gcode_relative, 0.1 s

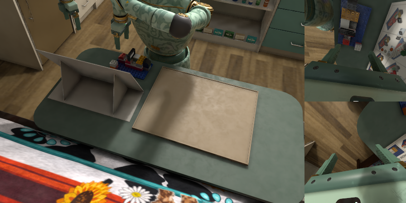R 455 -332 183, 0 0 -100, 35 94 0, 110. L 444 -34 172, 1 -1 -100, 99 13 1, 80. Base. Camera 1272 590 957, -56 -31 -77, -50 87 2

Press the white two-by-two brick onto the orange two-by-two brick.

T2 G91 G1 X-6.0 Y7.3 Z1.9
